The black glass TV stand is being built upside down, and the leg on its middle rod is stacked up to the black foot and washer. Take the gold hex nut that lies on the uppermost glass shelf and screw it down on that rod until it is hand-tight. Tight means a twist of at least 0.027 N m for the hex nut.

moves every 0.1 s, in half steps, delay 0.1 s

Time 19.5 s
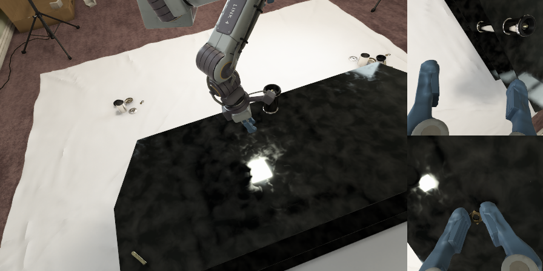C550 R519646376536593502505500400012e524551400 L541610479512592462452472417072e507512529

R560490625501476502500e522486642
R555494616501478502500e505476625
R547494602501482502500e487466598
R536496574501486502500e483466565
R524496549e485474538
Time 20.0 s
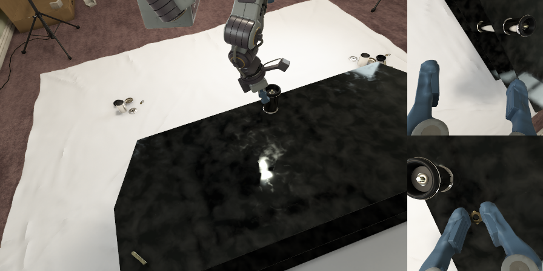C550 R531643402534594507521500402012e527545427 L541610480512592462452472417072e507512529

R513498527
R507498512500498500500
R501500504
hold
hold
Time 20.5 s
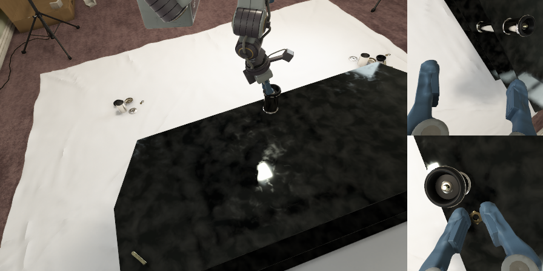C550 R534643409533594509525500403012e525542433 L541610479512592462452472417072e507512529

R505502507502504499500
R511506517501512497500e494496513
R520512535500522496500e490490530
R526516548500532496500e485488545
R528520554500534496500e485494553
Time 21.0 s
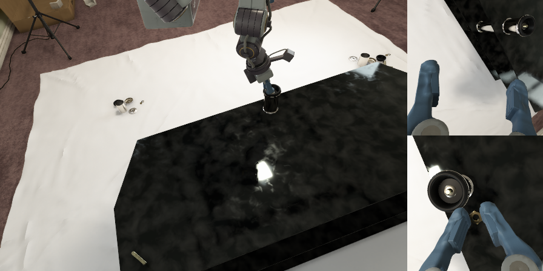C550 R536644411535594507519500402012e525542435 L541610479512592462452472417072e507512529

R526522550500534496500e487498548
R521522537500526496500e493502531
R513518523500518496500e498504516
R506512509501510497500e502504506
Re501502502
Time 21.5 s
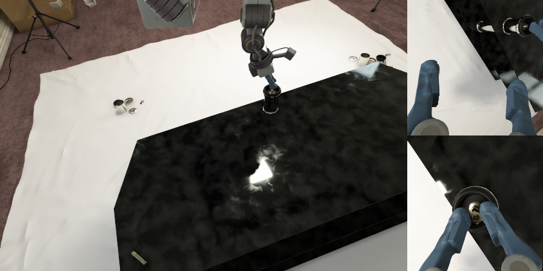C550 R541648420538592500498501400012e523541443 L541610480512592462452472417072e507512529

hold
R500500500
hold
hold
R500504500e503500497
R500510500498500501500e506502489
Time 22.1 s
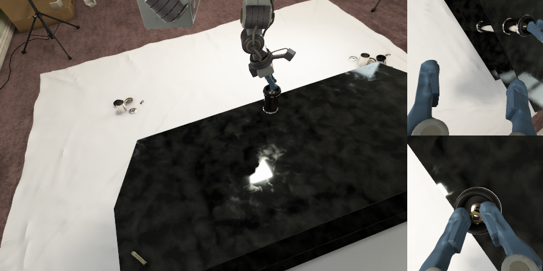C550 R541649420539592499496501400012e523542443 L541610479512592462452472417072e507512530

R501516502e509508486
R503520501e510512483
R503520501e510512483
R500516500e508508482
Re505502481
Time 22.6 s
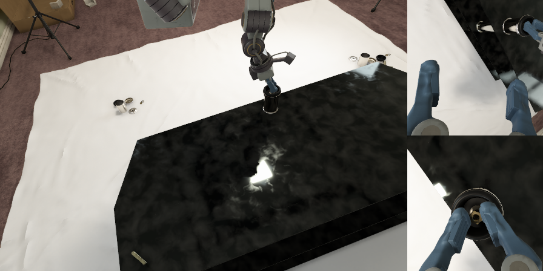C550 R541653421539592498496500400012e525543440 L541610479512592462452472417072e507512529

R500506500e504498479
Re504498477
R500506500e503500480
Re502502484
R500506500500500500500
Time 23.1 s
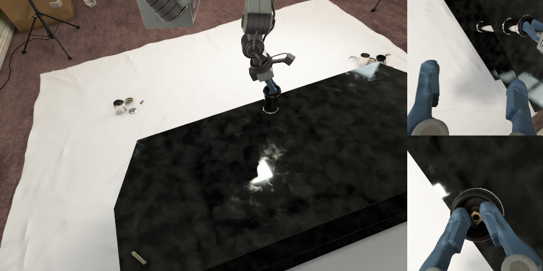C550 R541653420539592498496500400012e525543436 L541610479512592462452472417072e507512529

hold
hold
hold
R500502500500500500505e502500488
R500500500e502496482
hold
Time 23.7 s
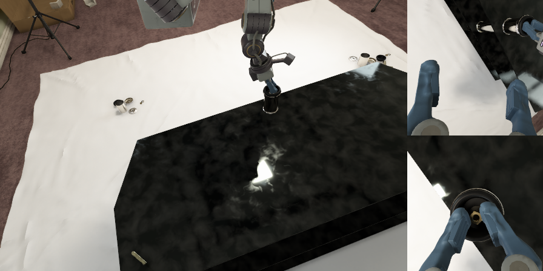C550 R541653420539592497496499400012e525543435 L541610479512592462452472417072e507512530

R500500500
hold
hold
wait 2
R500500500500500506500
R498498501501500514500e493486483
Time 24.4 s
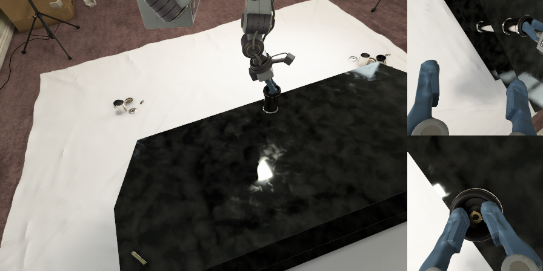C550 R541653420539592498496499400014e525542433 L541610479512592462452472417072e507512529

R498496501502500527500e489476472
R497494499502500538500
R497492499502500542500
R496492501502494542492
R496494501498456538500e499494492
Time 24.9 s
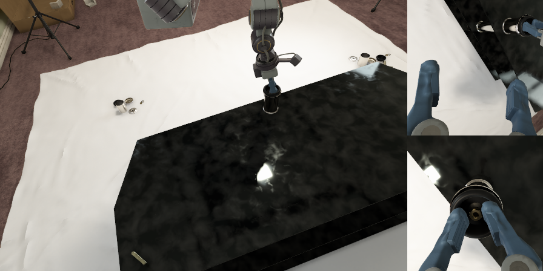C550 R541652420520598499496500400016e524539430 L541610479512591462452472417072e507512530

R496496500495412530500e502500495
R497498499495378519500
R500500500497364510500e501502502
R501500502500360504500e501502502
R501500502501360502500e500500494
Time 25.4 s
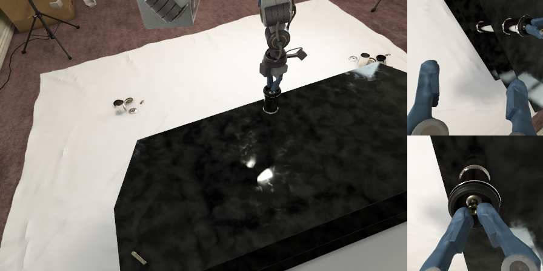C550 R540652420500600500553499415006e524538430 L541610479512592462452472417072e507512529

R499500498500360500500e500500500
R500500500500360500500e499500496
R500500500500360500500
R500500500500360500500e499498498
R500500500500360500500
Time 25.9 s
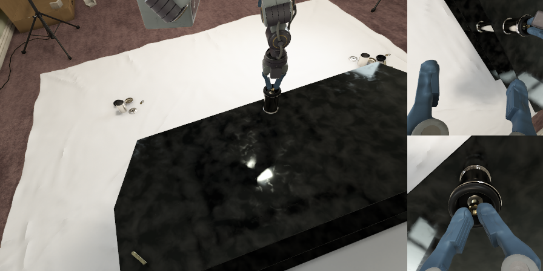C550 R540652421500600500600500502006e523538430 L541610479512592462452472417072e507512530

R500500500500360500500e500498496
R500500500500360500500
R498500501500366500500
R500500500500406500500
R500500500500450500500
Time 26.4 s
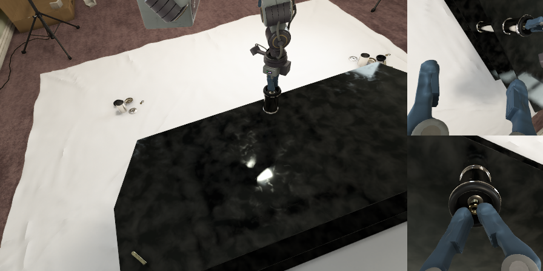C550 R540652421500600499550500586006e524538431 L541610479512591462452472417072e507512529

hold
hold
hold
hold
R500504500
R498508501
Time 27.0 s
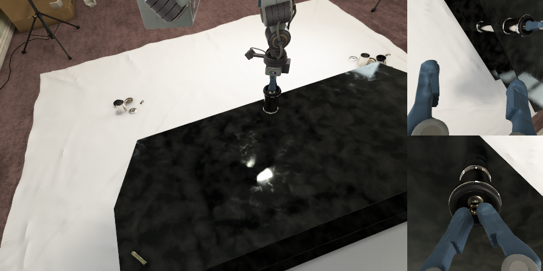C550 R540652421500600499530501595006e524539433 L541610479512592462452472417072e507512529

R497510499
R496510501500506500500
R498508501500546500500
R498504501500590500500
R497504499501624502500e501498459
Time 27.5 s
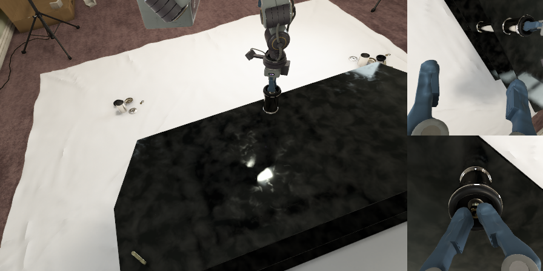C550 R540653421500600499542500591005e524540432 L541610479512591462452472417072e507512529

R497504499500638500500
R497504499500642500500
R497504499500642500500
R497504499500642500500
R497504499500642500500
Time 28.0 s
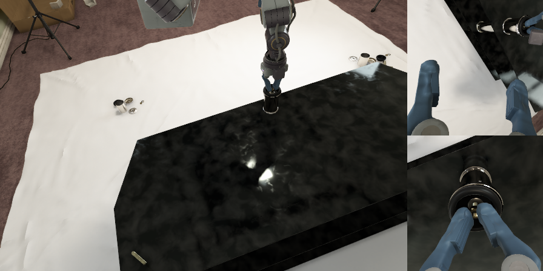C550 R540653421500600500599500514005e524539424 L541610480512592462452472417072e507512529

R497504499501642502500
R497504499501642502500
R497504499501644502500
R497504499500644500500
R497504499500642500500
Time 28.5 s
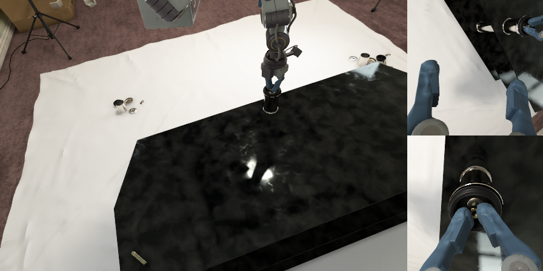C550 R540653421500600500562500422005e524539417 L541610479512591462452472417072e507512529

R496504500500642500500
R496504500501642502500e496514458
R496504500501642502500
R496504500501642502500
R496504500501644502500
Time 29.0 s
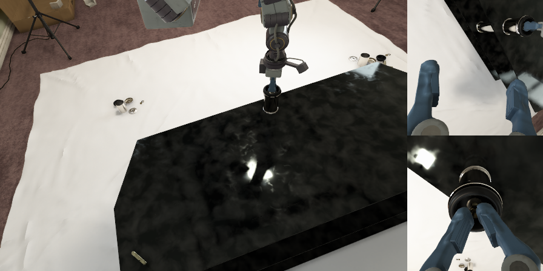C550 R540653421500600500465500406005e523541409 L541610479512591462452472417072e507512529

R496504501500644500500
R498504501500642500500
R498504501500642500500
R498504501500642500500
R498504501500642500500
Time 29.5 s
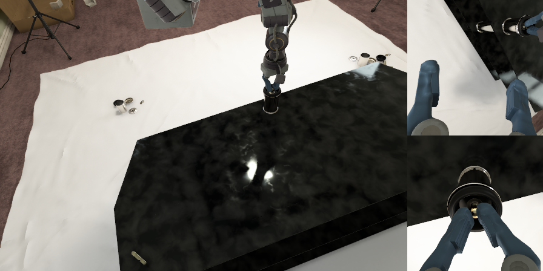C550 R540653421500600500401500483005e522543402 L541610479512591462452472417072e507512530

R498504501500642500500
R498504501500644500500
R498504501500644500500
R498504501500642500500
R498504501500634500500
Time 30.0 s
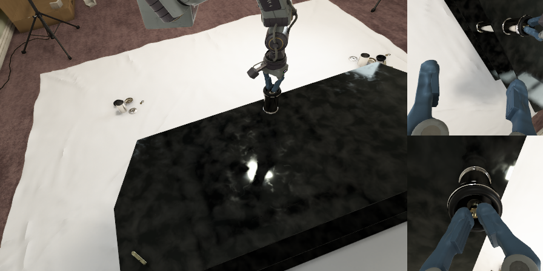C550 R540653421500600500435500576005e521547397 L541610479512591462452472417072e507512530

R498504501500596500500
R498504501500554500500
hold
hold
hold
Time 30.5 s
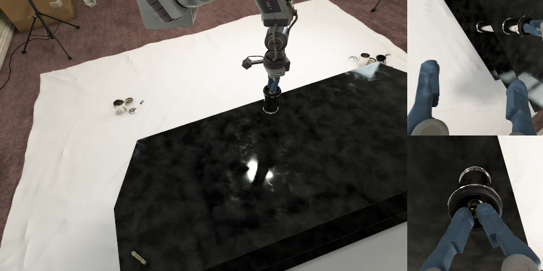C550 R540653421500600499483501599005e520549394 L541610479512591462452472417072e507512529

hold
R500498500
R500492500501492502500
R502492499501454502500
R502494499500412500500
R502498499500378500500
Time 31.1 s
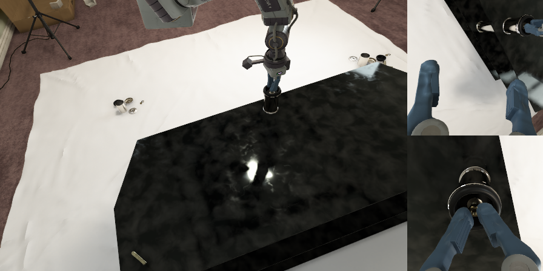C550 R540652421500600500470500595006e520548394 L541610479512592462452472417072e507512530

R500500500502366499500
R500500500500362500500
R500500500500362500500
R500500500500362500500e504488520
R500500500500362500500
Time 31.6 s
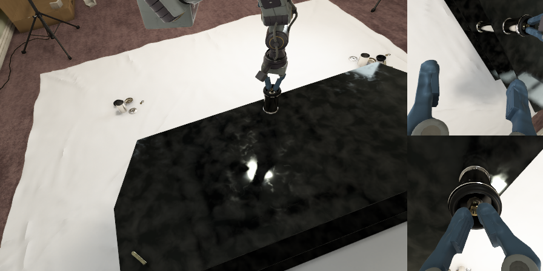C550 R540652421500600500404500528006e521545399 L541610479512592462452472417072e507512530

R498500501501362502500
R499500498501362502500
R500500500500362500500
R500500500500362500500
R500500500500360500500
